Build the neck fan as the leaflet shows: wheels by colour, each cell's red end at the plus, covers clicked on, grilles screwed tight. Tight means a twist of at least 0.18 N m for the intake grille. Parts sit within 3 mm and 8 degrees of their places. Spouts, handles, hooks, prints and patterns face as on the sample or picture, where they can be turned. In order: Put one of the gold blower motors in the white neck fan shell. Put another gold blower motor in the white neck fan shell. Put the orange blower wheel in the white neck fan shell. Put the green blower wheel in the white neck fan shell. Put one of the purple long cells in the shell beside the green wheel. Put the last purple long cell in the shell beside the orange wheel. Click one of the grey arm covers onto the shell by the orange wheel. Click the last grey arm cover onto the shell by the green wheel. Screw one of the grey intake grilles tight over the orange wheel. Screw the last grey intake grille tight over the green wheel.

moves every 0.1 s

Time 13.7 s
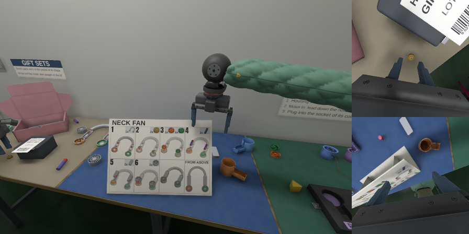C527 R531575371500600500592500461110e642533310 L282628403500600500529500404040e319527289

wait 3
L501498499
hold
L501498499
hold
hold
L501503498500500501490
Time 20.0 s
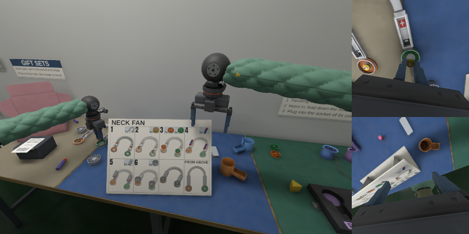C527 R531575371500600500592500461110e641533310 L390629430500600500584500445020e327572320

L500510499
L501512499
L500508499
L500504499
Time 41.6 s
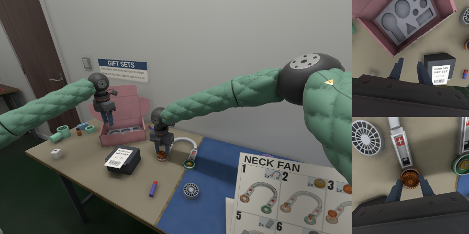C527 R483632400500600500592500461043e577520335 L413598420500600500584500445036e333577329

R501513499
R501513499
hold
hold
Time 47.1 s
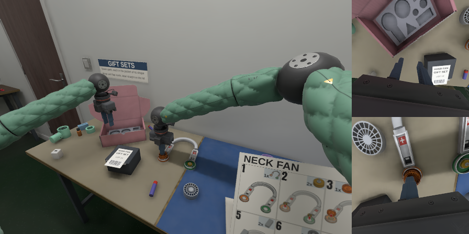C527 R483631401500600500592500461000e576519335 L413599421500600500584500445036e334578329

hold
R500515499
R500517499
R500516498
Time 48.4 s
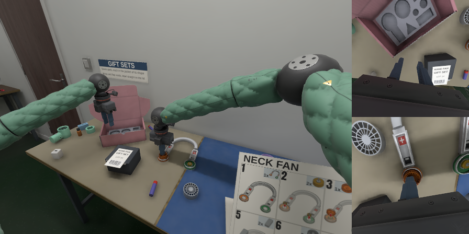C527 R483631401500600500592500461000e577520335 L413599422500600500584500445036e334578330

R510468495500501500540e507484494
R523456490501501500540e519475489
R537459485501501500540e530477486
R548471484500502500540e538484485
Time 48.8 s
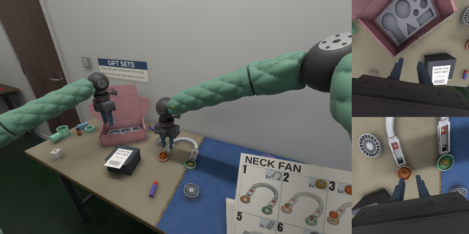C527 R493617397500600501591500459040e587509328 L413598420500600500584500445036e334577328

R552485484499502500522e539491485
R554494484499502500500e540495485
R555498483500502500500e541498484
R556497482500502500500e541498482
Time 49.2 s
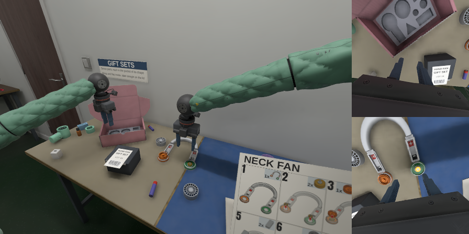C527 R515614390500600500590500457062e606503319 L413599420500600500584500445036e333577328

R554498482500502500500e538499481
R556499482e539501480
R556499482500502499500e538502479
R556499482e537503477
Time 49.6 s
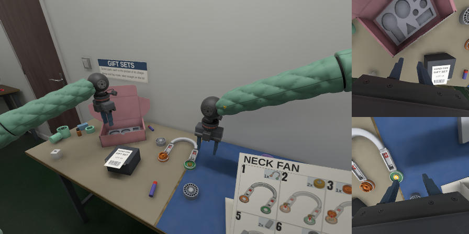C527 R538614383500600501589500454062e624500308 L412598420500600500584500445036e333577328

R556499482499502500500e537504475
R555499483499502500500e536504475
R555499483500502500500e534505474
R556499482500502500500e533505472
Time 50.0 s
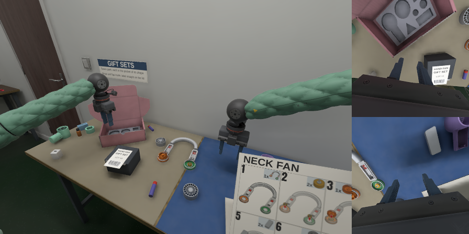C527 R561614375500600500588500452062e641500294 L412598421500600500584500445036e332577328

R555499482500502500500
R555499482500502499500e538518470
R556499482500502499500e541527468
R555499483500502500500e535521467
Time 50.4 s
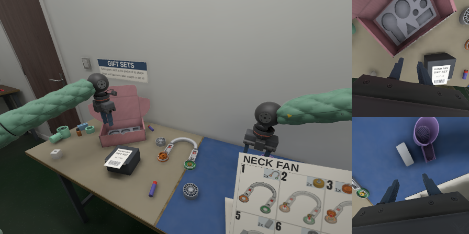C527 R585613368500600501586500449062e658505278 L412598421500600500584500445036e332577328

R555499482500502500500e533523466
R554498482500502499500e534530465
R555499482500502500500e529525465
R555500483500502500500e522518467
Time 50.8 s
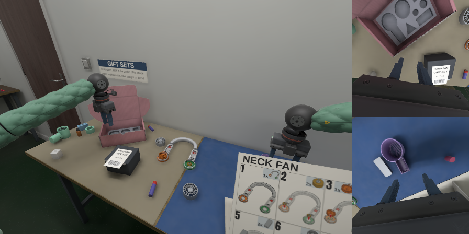C527 R608613361500600501585501447062e672515260 L412598421500600500584500445036e332577328

R556499483e524527465
R555499483500502500500e522529466
R555499482500502500500e516519468
R555499482500502499500e512513470
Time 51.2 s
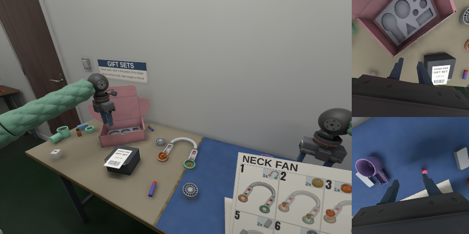C527 R631614354499600500583501445062e682524242 L411598421500600500584500445036e332577328

R555499482500502499500e511512470
R555499482500502500500
R554499483500502500500e511524472
R555499483
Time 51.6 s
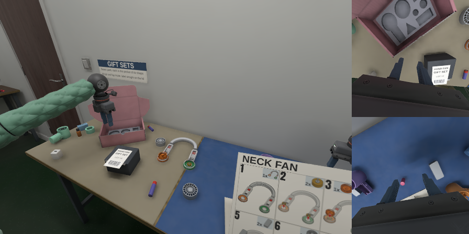C527 R655613347500600501582501442062e687531226 L411599421500600500584500445036e332577329

R556500482500502500500
R555499483500502500500
R554499482500502499500e503508482
R554499482500502499500e502506485
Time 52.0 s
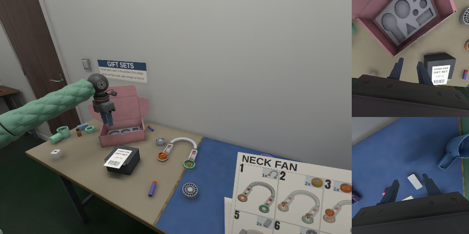C527 R678614339500600500580500440062e689537214 L411599421500600500584500445036e331577329

R554499483500502499500e501504488
R555499483500502500500
R556498482500502500500
R556499482500502500500
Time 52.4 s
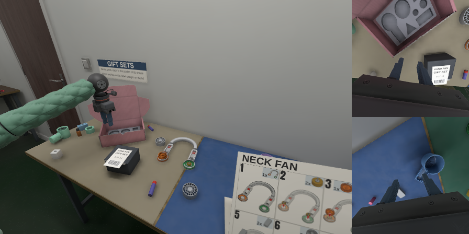C527 R702613332499600500578501438062e690540207 L411598421500600500584500445036e332577329

R554499483500502499500e501504500
R555499483500502499500e500501500
R554499483500502499500e500500504
R554500482e500501506
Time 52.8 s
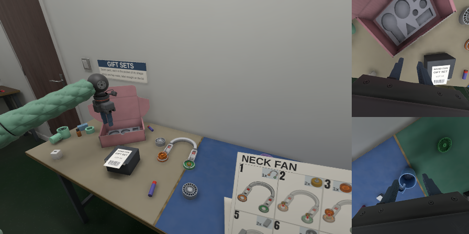C527 R725614325500600500576500435062e690542204 L411598421500600500584500445036e331577329

R555501482500502499500
R554505483
R551511484500502500500
R540519487500502500500e502515518
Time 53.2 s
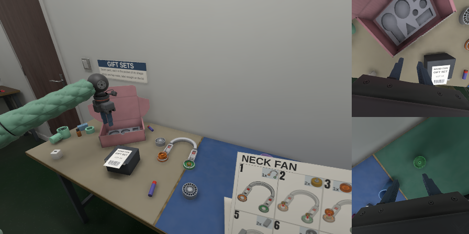C527 R748617318499600500575501434062e690544206 L411598422500600500584500445036e331577329

R529526491500502499500
R515525495
R505518498500501499500
R500508498
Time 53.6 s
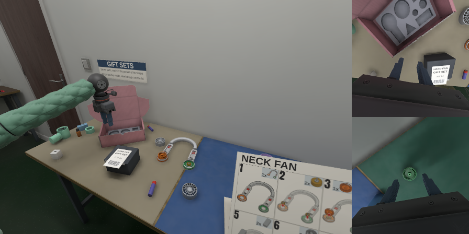C527 R757627315500600500573500432062e690549209 L411598421500600500584500445036e331577329

hold
hold
hold
hold
hold
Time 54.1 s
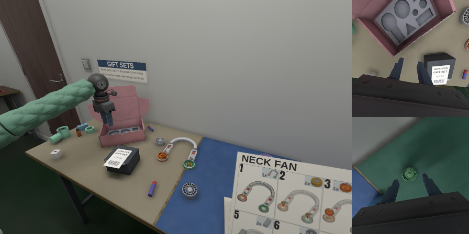C527 R757628315500600500573500432062e690549209 L411598421500600500584500445036e331577329

R498498500
hold
R498498500
R499498500
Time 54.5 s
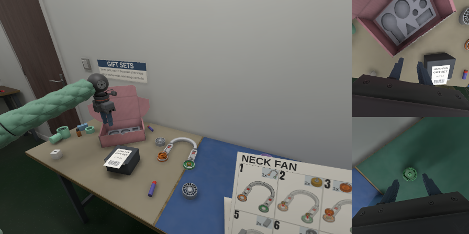C527 R756628315500600500573500432062e690549209 L411598421500600500584500445036e331577329

hold
hold
R499504499500500500494
R498510500
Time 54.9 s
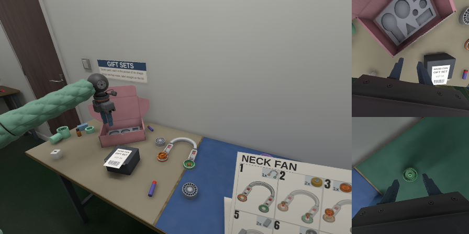C527 R756629315500600500573500432060e690549209 L411598421500600500584500445036e331577329

R498516500
R499518500500500500496
R500515499
R499509499
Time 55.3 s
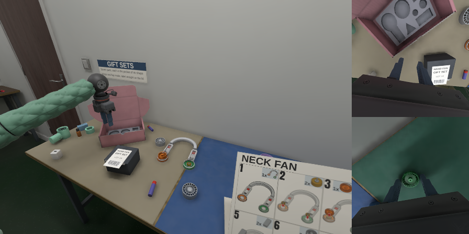C527 R756636316500600500573500432052e690552211 L411598421500600500584500445036e331577329

R499504499
hold
hold
R499498499500500500494
hold
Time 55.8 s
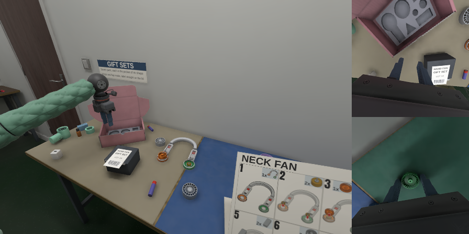C527 R756637316500600500573500432046e690552211 L411598421500600500584500445036e331577329

R499498499501500500494
hold
R499498499500500500494
hold
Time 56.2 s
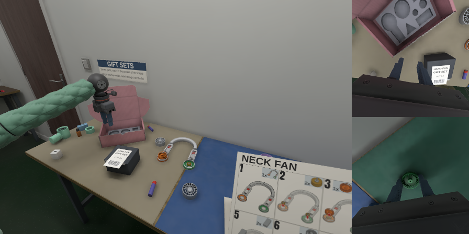C527 R756637316500600500573500432042e690552211 L411598421500600500584500445036e331577329

R499498500500500500494
hold
hold
hold
R500490499
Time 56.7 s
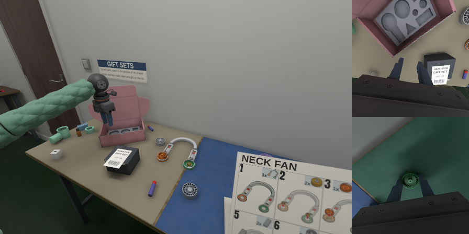C527 R756637316500600500573500432042e690552211 L411598421500600500584500445036e331577329

R499481499
R496469500e499489503
R491461501
R479458505
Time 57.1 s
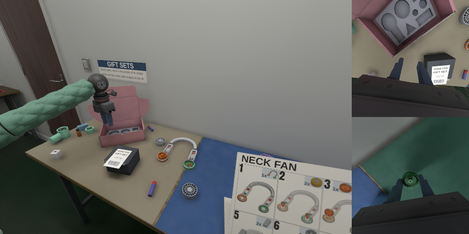C527 R754624316500600501573500432042e690549208 L411598421500600500584500445036e331577329

R466463508
R456471512
R450482514e499491501
R447491514
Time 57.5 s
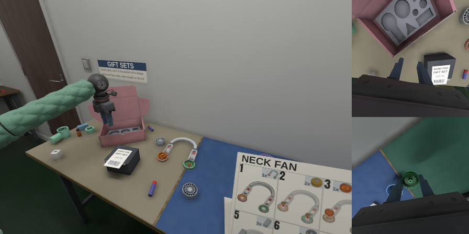C527 R734614322500600500573500432042e690545204 L411598422500600500584500445036e331577329

R446495515
R447498514
R446499515
R447499514e499493513
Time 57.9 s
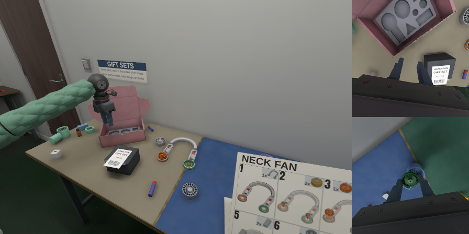C527 R712614329500600500573500432042e690545204 L411598421500600500584500445036e331577329

R447499514
R447498515
R446499515
R446499514e499494522
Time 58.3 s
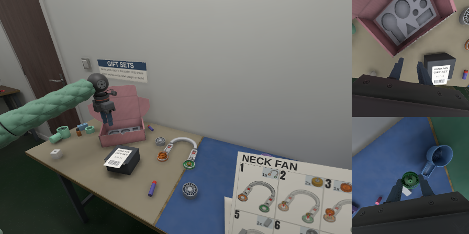C527 R689613336500600500573500432042e690542209 L411598421500600500584500445036e332577329

R446499514e498491526
R446498515500500500500e497490529
R446499515e497493529
R447498514e496493531
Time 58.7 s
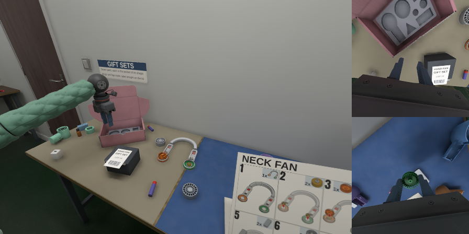C527 R666614343501600500573500432042e689539218 L411599421500600500584500445036e332577329

R448499514e495492532
R448499514e493491536
R448499514e492492538
R448498514e491493539
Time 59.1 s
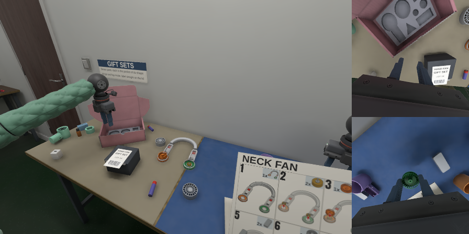C527 R644613349501600500573499432042e687535230 L411599421500600500584500445036e332577329

R447499514e490492539
R447499514e488493541
R448499514e486494543
R448499514e484493544
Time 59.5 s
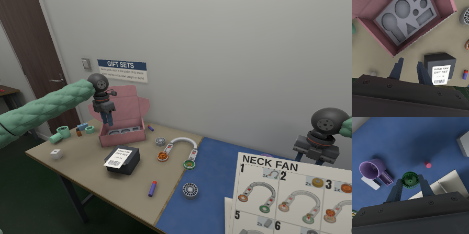C527 R621613356501600500573499432042e682531246 L411599421500600500584500445036e332577328

R448499514e482494545
R448499514e481495544
R447499514e478495546
R447498514e476495546
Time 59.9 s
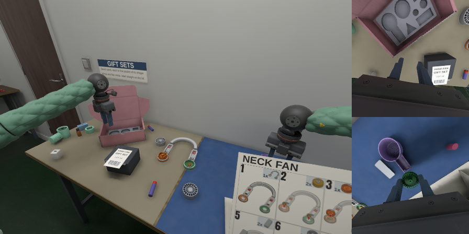C527 R598614363500600500573499432042e675527263 L412599421500600500584500445036e332577328

R446498514e474496546
R448499514e473498544
R448499514e470500545
R447498514e468499544
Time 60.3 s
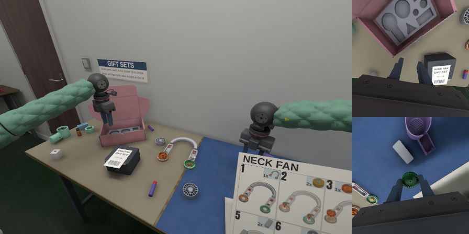C527 R575613369501600500573499432042e664525281 L412599421500600500584500445036e332577328

R448498514e466499543
R447499514e464500543
R448498514e463502541
R447498513e460502540
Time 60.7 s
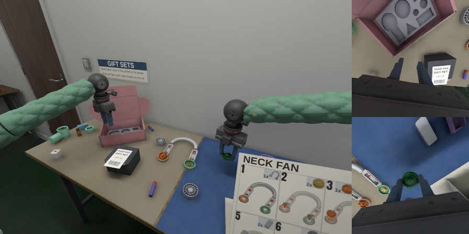C527 R553613376501600500573499432042e650523298 L412599421500600500584500445036e332577328

R448499513e460505538
R448501514e458506537
R449503514e457507535
R448508514e455511535
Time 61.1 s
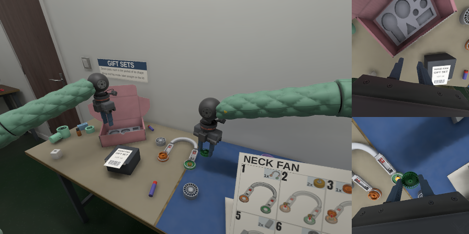C527 R530615382501600500573499432042e633523312 L412598421500600500584500445036e333577328

R452515513e457514532
R463523509
R476528506
R489524502
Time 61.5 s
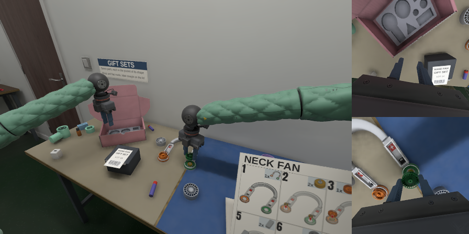C527 R517625387501600500573499432042e620529323 L413599420500600500584500445036e333577328

R496517500
R500508498
hold
hold
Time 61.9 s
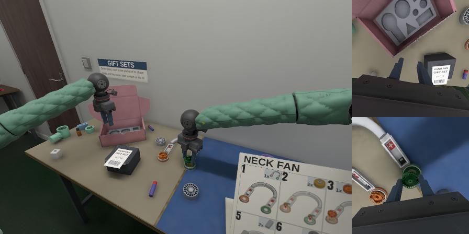C527 R516629387500600500573500432042e618532324 L412598420500600500584500445036e333577328

hold
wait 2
R501499499
R502499498
hold
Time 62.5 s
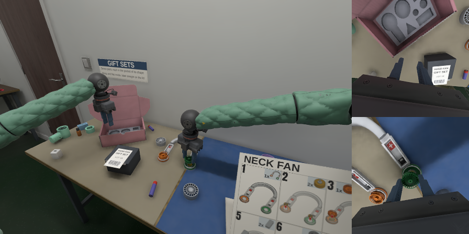C527 R516629387500600500573500432042e619532324 L412598420500600500584500445036e333577328

hold
hold
R502500498
R504501498
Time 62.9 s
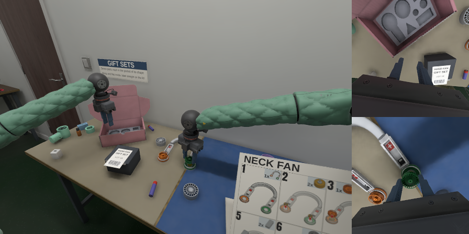C527 R517629386500600500573500432042e619532324 L412598420500600500584500445036e333577328

R504502498
R502502498
R501501498
hold
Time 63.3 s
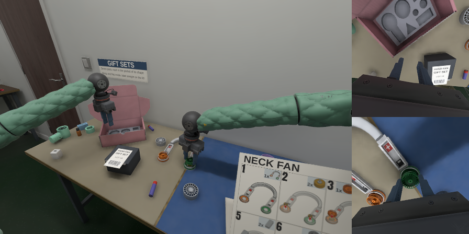C527 R517631386500600500573500432042e620533324 L412598420500600500584500445036e333577328

hold
R500499499
R500500499
R500501499
R500502499
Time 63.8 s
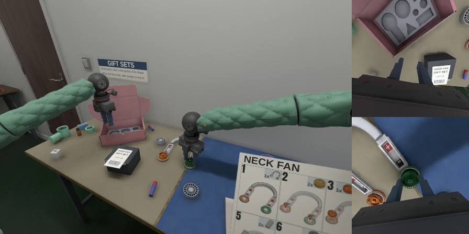C527 R517631386500600500573500432042e619533324 L412598420500600500584500445036e333577328

R501503499
R501504498
R501506498
R501509498
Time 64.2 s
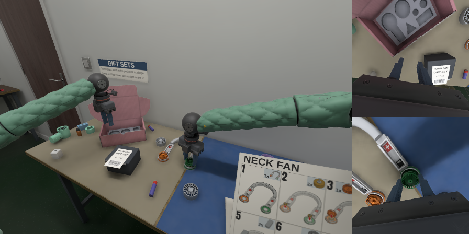C527 R517632387500600500573500432042e620534324 L412598421500600500584500445036e333577328

R501513499
R501516499
hold
R501509498
hold
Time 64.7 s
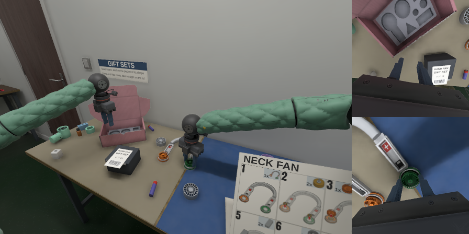C527 R517634387500600500573500432042e619535325 L412599421500600500584500445036e333578329

hold
R501511498
R501514498
hold
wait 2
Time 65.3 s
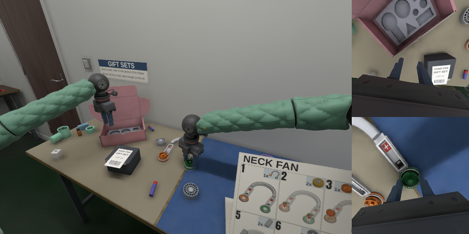C527 R517634387500600500573500432042e619536326 L412599421500600500584500445036e333578330

R501511498
R501507499
R501504499e495502503
R501501499e495501503
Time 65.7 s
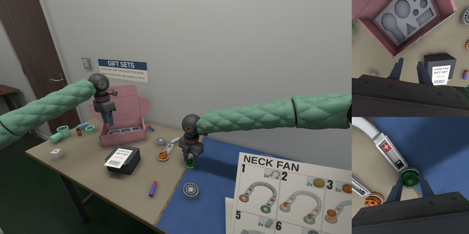C527 R517634387500600500573500432042e619535325 L412599421500600500584500445036e333578329

R500498498
R500496498
hold
hold
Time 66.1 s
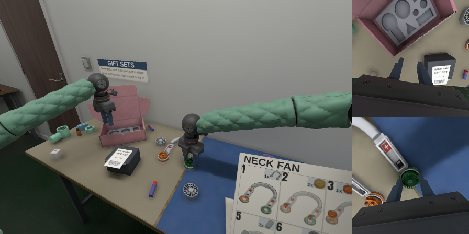C527 R517634386500600500573499432042e619534324 L412599420500600500584500445036e333577328

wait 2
R501498499
hold
R501500499
R500502498501500500510
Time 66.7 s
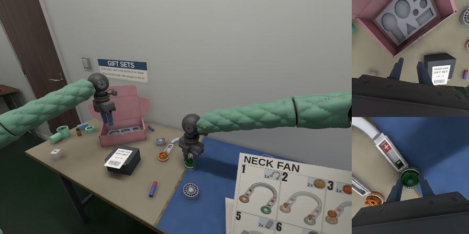C527 R517634386500600500573500432042e619534324 L412599420500600500584500445036e333577328

R500502498
hold
hold
hold
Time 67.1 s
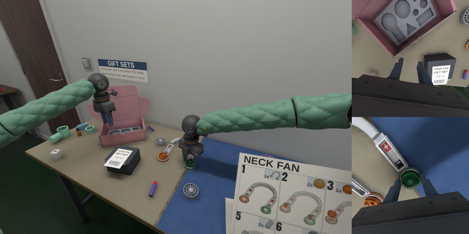C527 R517635386501600500573500432052e619535324 L412599420500600500584500445036e333577328

hold
hold
R501491499
R500483498
R496474495500497501500
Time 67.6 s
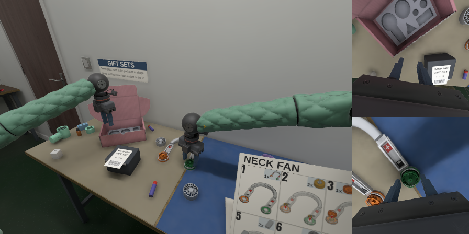C527 R517631386500600501573500432052e619533324 L412599420500600500584500445036e333577328

R490469491499493500494
R480470482500490500500
R468476472500489500500e482489506
R463486467500488500494e477493509
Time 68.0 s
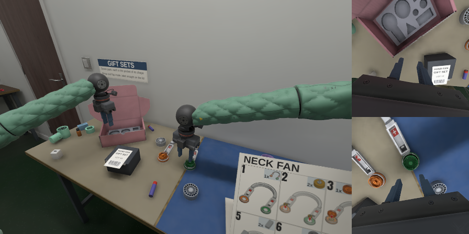C527 R509620379500600500581500442046e616527324 L412599420500600500584500445036e333577328

R460491466500487500500e472497512
R461497467500488500496
R460500466500488500500
R461504465500488500500
